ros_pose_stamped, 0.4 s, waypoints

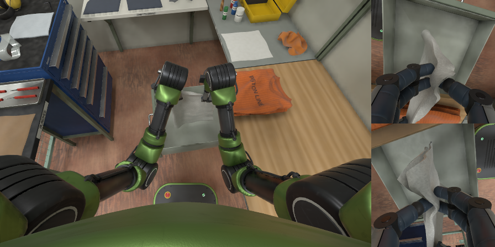R 526 -88 986, 6 9 -99, -100 3 -6, 0, tips 0 -6 142, 12 9 146, -12 9 145. L 530 43 986, 8 -6 -99, 96 29 6, 0, tips 0 6 142, 12 -7 144, -12 -8 145. Base. Head 0 64. Camera 95 0 1592, 44 0 -90, 0 -100 0
right_pose: {position: {x: 0.5258, y: -0.0879, z: 0.9860}, orientation: {x: -0.695, y: 0.716, z: 0.011, w: 0.055}}
right_gripper: {position: 0.0000}
right_thumb: {thumb_x: 0.0000, thumb_y: -0.0060, thumb_z: 0.1420}
right_index: {index_x: 0.0115, index_y: 0.0094, index_z: 0.1455}
right_middle: {middle_x: -0.0115, middle_y: 0.0086, middle_z: 0.1450}
left_pose: {position: {x: 0.5305, y: 0.0428, z: 0.9855}, orientation: {x: 0.597, y: 0.801, z: -0.001, w: 0.053}}
left_gripper: {position: 0.0000}
left_thumb: {thumb_x: 0.0000, thumb_y: 0.0060, thumb_z: 0.1417}
left_index: {index_x: 0.0115, index_y: -0.0066, index_z: 0.1441}
left_middle: {middle_x: -0.0115, middle_y: -0.0078, middle_z: 0.1446}
base: {forward: 0.0000, left: 0.0000, turn_left: 0.000}
head: {pan: 0.001, tilt: 1.116}

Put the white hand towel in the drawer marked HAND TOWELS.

right_pose: {position: {x: 0.5620, y: -0.0826, z: 0.9745}, orientation: {x: -0.695, y: 0.717, z: 0.020, w: 0.046}}
right_thumb: {thumb_x: 0.0000, thumb_y: 0.0056, thumb_z: 0.1362}
right_index: {index_x: 0.0115, index_y: -0.0019, index_z: 0.1401}
right_middle: {middle_x: -0.0115, middle_y: -0.0023, middle_z: 0.1401}
left_pose: {position: {x: 0.5749, y: 0.0501, z: 0.9737}, orientation: {x: 0.593, y: 0.804, z: -0.011, w: 0.046}}
left_thumb: {thumb_x: 0.0000, thumb_y: -0.0043, thumb_z: 0.1365}
left_index: {index_x: 0.0115, index_y: 0.0010, index_z: 0.1407}
left_middle: {middle_x: -0.0115, middle_y: 0.0022, middle_z: 0.1403}
base: {forward: 0.0001, left: 0.0000, turn_left: 0.000}
